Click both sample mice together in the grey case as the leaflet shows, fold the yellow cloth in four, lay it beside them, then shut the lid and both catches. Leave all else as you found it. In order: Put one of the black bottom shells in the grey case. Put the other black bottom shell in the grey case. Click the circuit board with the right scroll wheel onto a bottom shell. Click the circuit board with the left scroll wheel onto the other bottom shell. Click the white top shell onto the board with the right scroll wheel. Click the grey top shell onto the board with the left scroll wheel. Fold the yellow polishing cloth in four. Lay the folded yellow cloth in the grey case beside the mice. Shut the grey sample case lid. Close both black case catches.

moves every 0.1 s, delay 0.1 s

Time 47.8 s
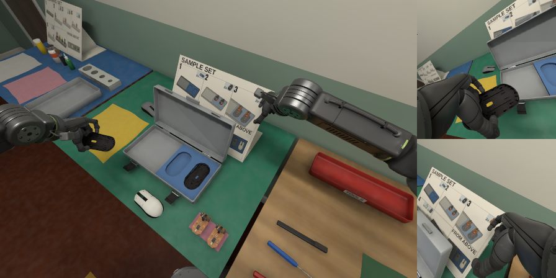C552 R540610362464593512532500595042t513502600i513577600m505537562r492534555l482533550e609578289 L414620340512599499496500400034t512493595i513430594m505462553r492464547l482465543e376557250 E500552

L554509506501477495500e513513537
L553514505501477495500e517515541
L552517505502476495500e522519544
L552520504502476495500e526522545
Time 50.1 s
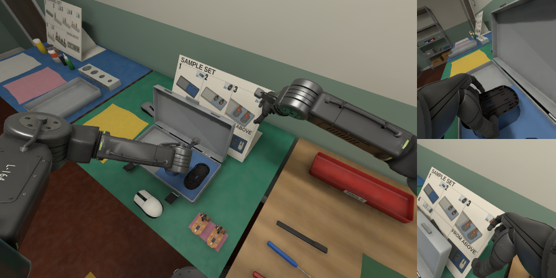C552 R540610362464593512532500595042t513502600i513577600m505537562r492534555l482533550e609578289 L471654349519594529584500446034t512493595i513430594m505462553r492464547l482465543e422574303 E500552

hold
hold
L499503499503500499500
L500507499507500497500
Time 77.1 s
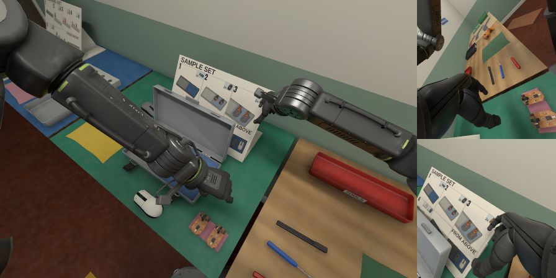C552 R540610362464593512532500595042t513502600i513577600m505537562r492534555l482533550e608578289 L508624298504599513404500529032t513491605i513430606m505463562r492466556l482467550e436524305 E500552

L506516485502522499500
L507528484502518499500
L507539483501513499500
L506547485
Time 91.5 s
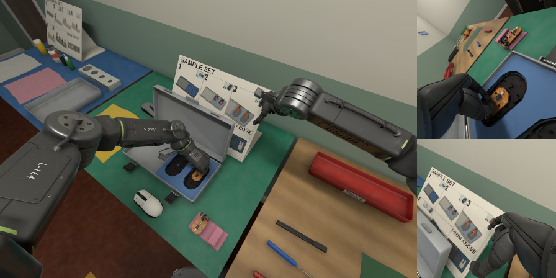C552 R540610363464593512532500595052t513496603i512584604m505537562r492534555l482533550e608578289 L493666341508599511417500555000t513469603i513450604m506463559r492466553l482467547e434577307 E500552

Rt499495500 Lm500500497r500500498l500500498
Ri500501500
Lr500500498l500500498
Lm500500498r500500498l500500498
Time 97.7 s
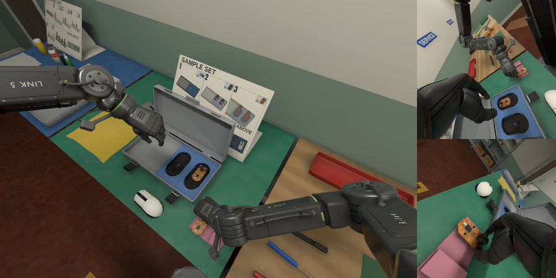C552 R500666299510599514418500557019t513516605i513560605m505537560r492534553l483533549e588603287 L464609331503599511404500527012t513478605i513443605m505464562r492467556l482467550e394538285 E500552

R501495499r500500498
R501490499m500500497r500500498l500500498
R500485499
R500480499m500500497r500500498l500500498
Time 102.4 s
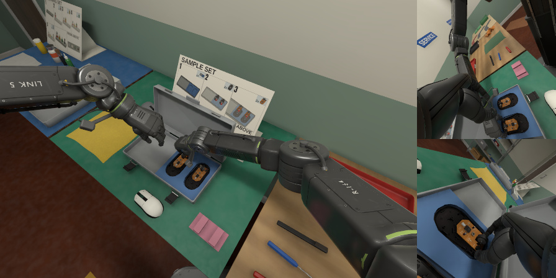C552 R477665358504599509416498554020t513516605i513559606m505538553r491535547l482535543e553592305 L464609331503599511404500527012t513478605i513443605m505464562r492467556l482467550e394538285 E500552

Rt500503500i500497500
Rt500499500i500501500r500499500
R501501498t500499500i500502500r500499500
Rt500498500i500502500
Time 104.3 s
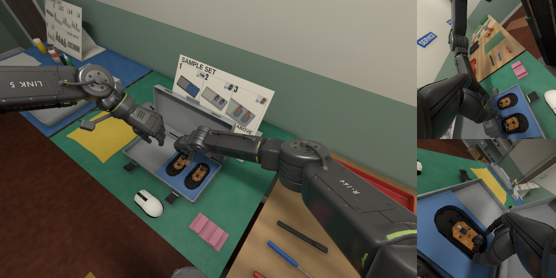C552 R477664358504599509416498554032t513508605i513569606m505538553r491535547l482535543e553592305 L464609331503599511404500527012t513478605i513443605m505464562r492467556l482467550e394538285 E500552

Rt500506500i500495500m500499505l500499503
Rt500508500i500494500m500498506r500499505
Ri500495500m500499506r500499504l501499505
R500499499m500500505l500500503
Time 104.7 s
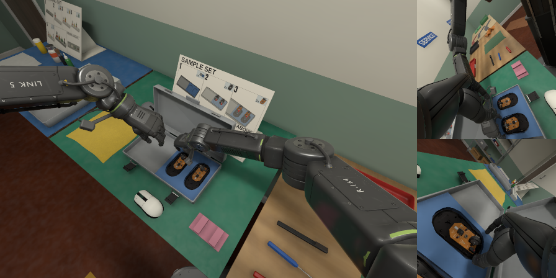C552 R477661357504599509416498554030t512510605i512568606m505537557r492534549l482534545e555590305 L464609331503599511404500527012t513478605i513443605m505464562r492467556l482467550e394538284 E500552

Rr500500502l500500503
Rr500500502
R501499498t500502500i500496500m500500501r500500503l501499502
R498495493501501498500t500507500i500490500
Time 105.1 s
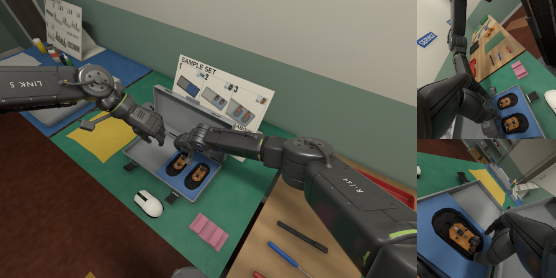C552 R477661358504599509416498554026t512513605i512566606m505537561r492534553l482533549e554590305 L464609331503599511404500527012t513478605i513443605m505464562r492467556l482467550e394538284 E500552

R496492488502501496500t500512500i500488500e500496502
R493493486503501497500i500492500e499496502
R494497488t500505499i500495499e498499501
R496502491t500502499i500496499
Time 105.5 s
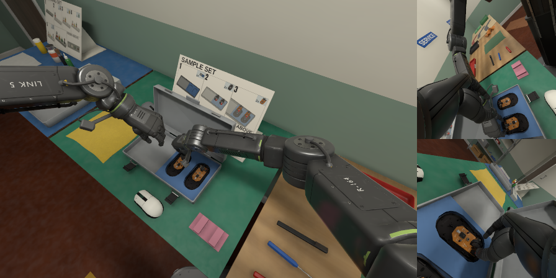C552 R475660355507599511416500555011t512522605i512555606m505537562r492534555l482533550e555590306 L464609331503599511404500527012t513478605i513443605m505464562r492467556l482467550e394538284 E500552

R498506495t500502500i500499500
R500510497
R501512498
R501512499
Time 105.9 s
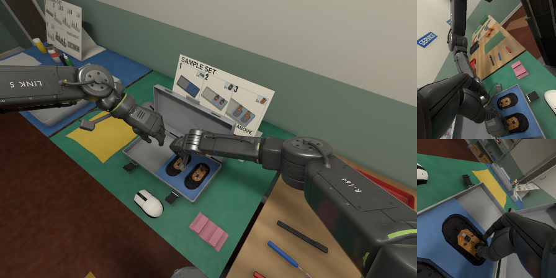C552 R474661353507599512416500555007t513525605i513553606m505537562r492534555l482533550e554591305 L464609331503599511404500527012t513478605i513443605m505464562r492467556l482467550e394538284 E500552

R501510499
R501508499
R501506498
R501507499
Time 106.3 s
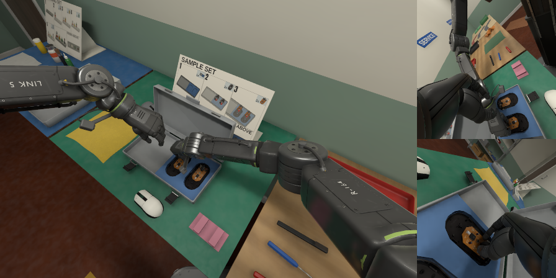C552 R474665353507599512416500555007t512526605i513554606m505537562r492534555l482533550e552592304 L464609331503599511404500527012t513478605i513443605m505464562r492467556l482467550e394538285 E500552

R502508499
Rt502499500i500499499
hold
Rt503499500
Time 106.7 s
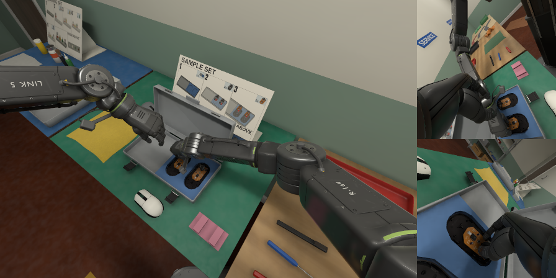C552 R474665354507599512416500555007t511526604i513554606m505537562r492534555l482533550e551593305 L464609332503599511404500527012t513478605i513443605m505464562r492467556l482467550e394538286 E500552

Ri500498500
R502507500t503502500i501496499
Rt502506499i501492498m500500498r500500498l500501498
Rm500500497l500500498
Rr500500497
R503508500m500500497l500500498
R503509500m500500497r500500498
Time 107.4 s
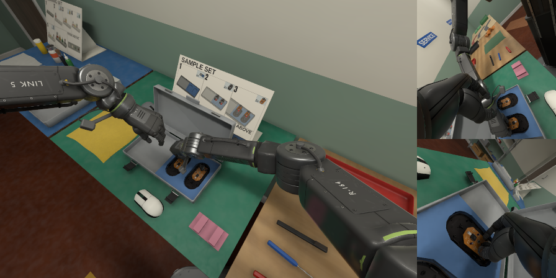C552 R474665354508599512416500555007t511525604i513554605m506537559r492534552l482533548e551593305 L464609332503599511404500527012t513478605i513443605m505464562r492467556l482467550e394538286 E500552

hold
Rm500500497r500501498l501501498
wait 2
R503511500
R503512500
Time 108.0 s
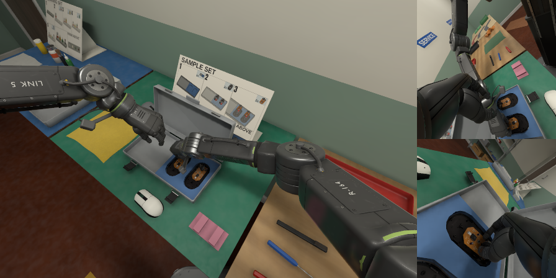C552 R474665354508599512416500555007t511525604i513554605m506537555r492534550l482534545e551593305 L464609332503599511404500527012t513478605i513443605m505464562r492467556l482467550e394538286 E500552

Rr500501499l500500499
hold
hold
R503504500t503505499i501494498m500500501
R503497500t502497501i500502500m500500502r500500502l500500502
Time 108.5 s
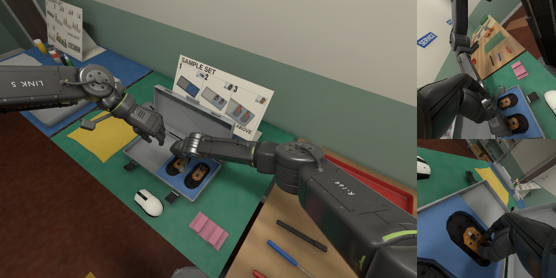C552 R473665354508599512416500555007t510525604i513554605m506537555r492535549l482534544e551593305 L464609332503599511404500527012t513478605i513443605m505464562r492467556l482467550e394538286 E500552

R503490500t502488501i500510500m500500506r500500503l500499503
R503484500t501485501i500513500r500499503
R504480501
R506481503500499500500m499500503r500500502l500500501
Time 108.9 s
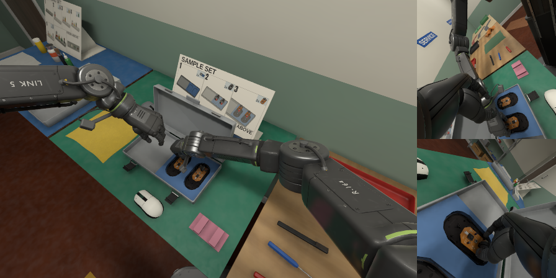C552 R474663353508599512417500555019t512517605i513562605m506537560r492535552l482533547e554592304 L464609331503599511404500527012t513478605i513443605m505464562r492467556l482467550e394538284 E500552

R507486506501496499500r500500502l500500501
R507490507503493498500l500500501
R505495505503493498500r500500502l500500501
R504497502502496499500l500500501
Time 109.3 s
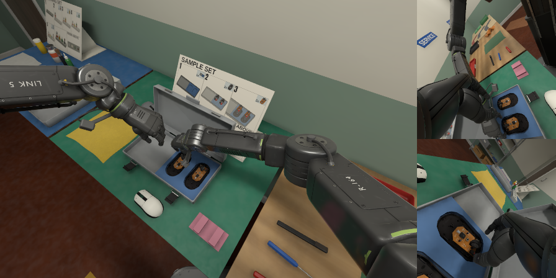C552 R476658355508599513414500552029t512511605i513567605m505537563r492534554l482533548e556589306 L464609331503599511404500527012t513478605i513443605m505464562r492467556l482467550e394538285 E500552

Rr500500501l500500501
Rr500499501
Rl501500501
hold
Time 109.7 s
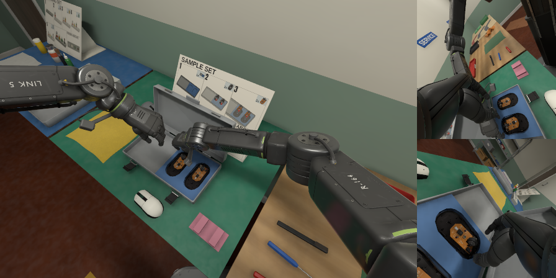C552 R477657356508598515413500549029t512510605i513567605m505537563r492534555l482533549e556588307 L464609331503599511404500527012t513478605i513443605m505464562r492467556l482467550e394538284 E500552

hold
hold
R501500498
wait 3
R501506499
R501512499500499500500
R500518499
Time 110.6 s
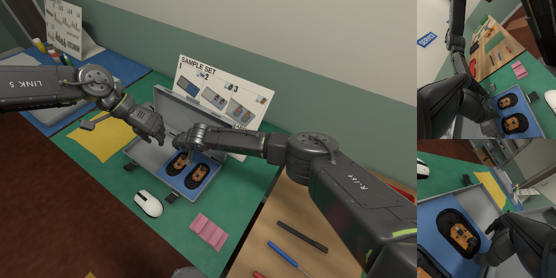C552 R477658356508598515413500549029t512510605i513567605m505537563r492534556l483533550e556588306 L464609331503599511404500527012t513478605i513443605m505464562r492467556l482467550e394538284 E500552

R500518499
R500515499
R501510499e493502498
R502505499
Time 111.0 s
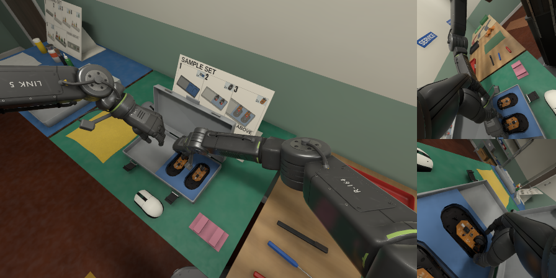C552 R477664356508599515412500548029t512510605i513567605m505537563r492534556l483533550e553591305 L464609331503599511404500527012t513478605i513443605m505464562r492467556l482467550e394538284 E500552

Rt501501500
Rt502501500
hold
hold
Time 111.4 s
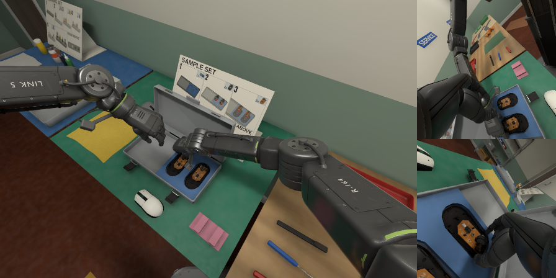C552 R476665357509598515412501548029t511510604i513567605m505537563r492534556l483533550e552591306 L464609331503599511404500527012t513478605i513443605m505464562r492467556l482467550e394538285 E500552

Rt502504500i500497500
Rt501506500i500495500
hold
Ri500495500
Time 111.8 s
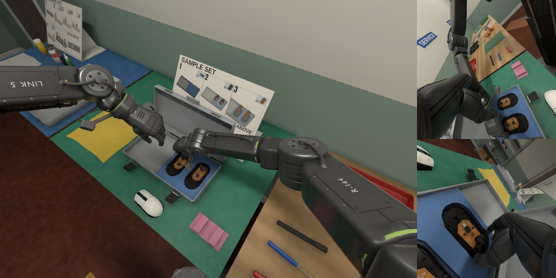C552 R477665357509598515412501548027t512511604i513564605m505537563r492534556l483533550e552590306 L464609331503599511404500527012t513478605i513443605m505464562r492467556l482467550e394538285 E500552

Ri500495500
Ri500495500
Rt501500501i500495500
Ri500495500
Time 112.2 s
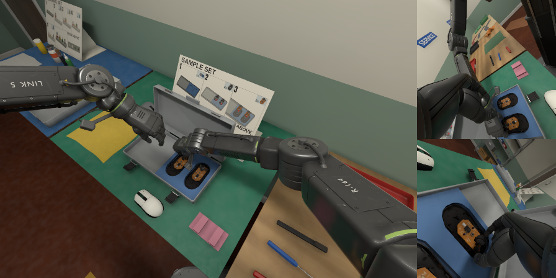C552 R477665357509598515412501548024t512511604i513560605m505537563r492534556l483533550e552590306 L464609332503599511404500527012t513478605i513443605m505464562r492467556l482467550e394538285 E500552

Rt501503500i500498499
Rt501509500i500494499m500500498r500500498l500500499
Rt502512499i501492498m501500497r500500497l500500498
hold
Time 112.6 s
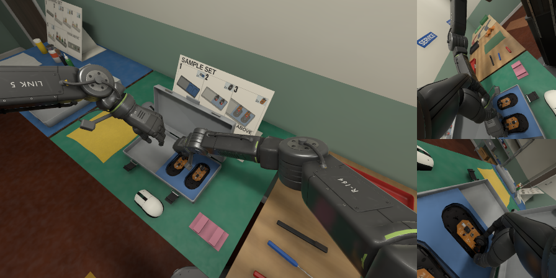C552 R477665357509598515412501548023t512511604i513556605m505537562r492534555l482533549e552590306 L464609331503599511404500527012t513478605i513443605m505464562r492467556l482467550e394538285 E500552

Rt502512499i501493498m500500497r500500497l500500498
Rt501506499m500500497l500500498
Rr500500498
Rm500500497r500500498l501500498
Rr500500498
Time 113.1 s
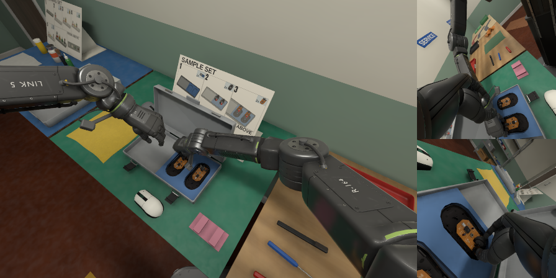C552 R476665357508598516412500548013t512520604i513553604m505537557r492533551l482533546e553591305 L464609331503599511404500527012t513478605i513443605m505464562r492467556l482467550e394538285 E500552

R502502498m500500497r500500498l500501498
R502501498r500500498
R502499498
R502498498m500501498r499501499l500501499
Rl500501499
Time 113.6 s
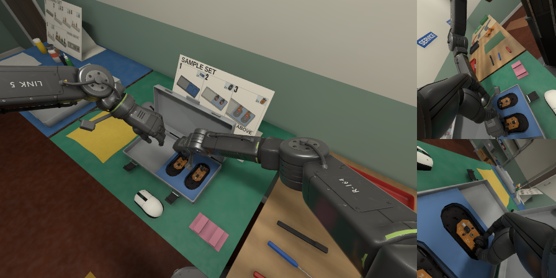C552 R477665356508598515412500548012t512520603i513554604m506537554r492533549l482534544e553591305 L464609331503599511404500527012t513478605i513443605m505464562r492467556l482467550e394538285 E500552

hold
Rr500501499
Rl500500499
Rr500501499
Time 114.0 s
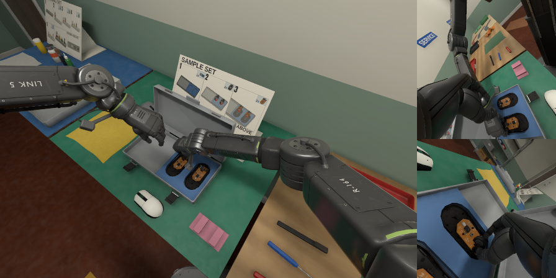C552 R477664356508598515412500548012t513521603i513554604m505538553r492535548l482535543e553591305 L464609331503599511404500527012t513478605i513443605m505464562r492467556l482467550e394538284 E500552

Rr500501499
R501499500
R501499501
R501499501r500501500
R501500501
hold
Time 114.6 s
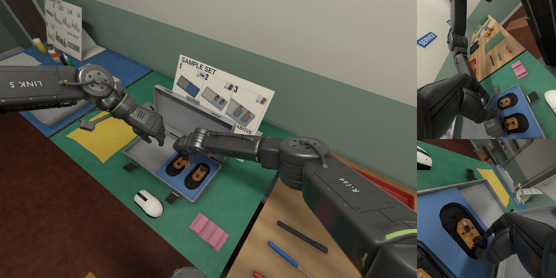C552 R477664357508598515412500548012t513520604i513553604m505538553r492536547l482535543e553590305 L464609331503599511404500527012t513478605i513443605m505464562r492467556l482467550e394538285 E500552

R501501499
hold
hold
hold
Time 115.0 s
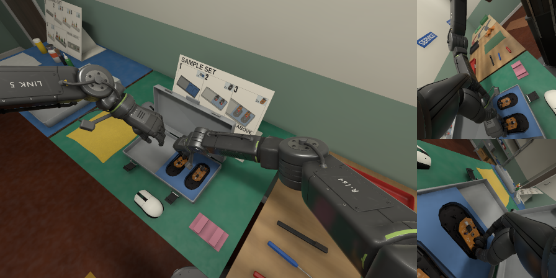C552 R477664357508598515412500548013t513520604i513552604m505538553r492536547l482535543e552590305 L464609331503599511404500527012t513478605i513443605m505464562r492467556l482467550e394538285 E500552

R500500499
R500499499
hold
R500499500
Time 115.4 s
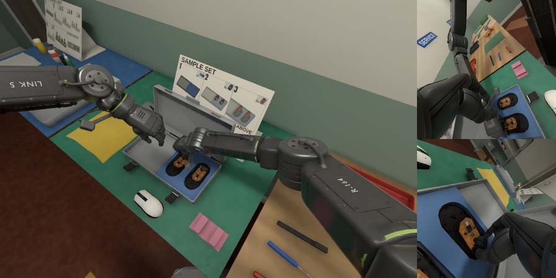C552 R476665357508598515412500548013t513519604i513552604m505538553r492536547l482535543e552590305 L464609331503599511404500527012t513478605i513443605m505464562r492467556l482467550e394538285 E500552

hold
hold
hold
Ri500497500
